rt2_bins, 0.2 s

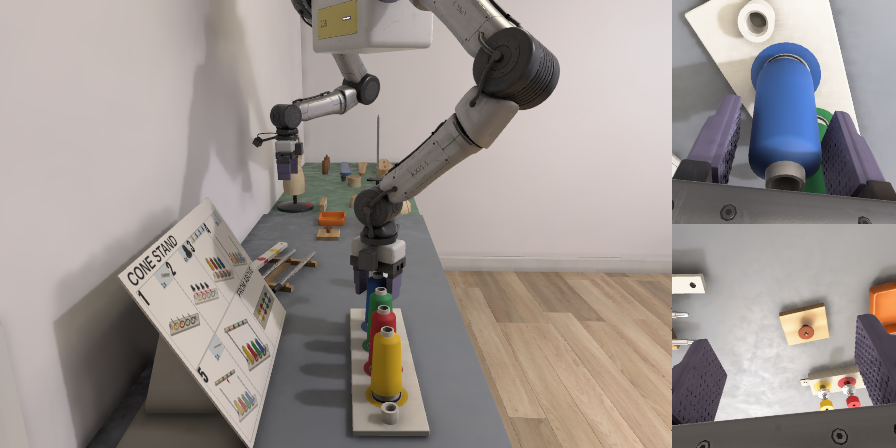R 110 -300 211, 0 0 -100, -57 -82 0, 94. L 186 361 93, 0 -1 -100, -49 87 0, 58. Base. Camera 659 1133 497, -43 -86 -29, -89 45 -1

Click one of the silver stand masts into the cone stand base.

0 128 128 128 128 128 128 0 128 127 141 128 128 128 97 128 128 128
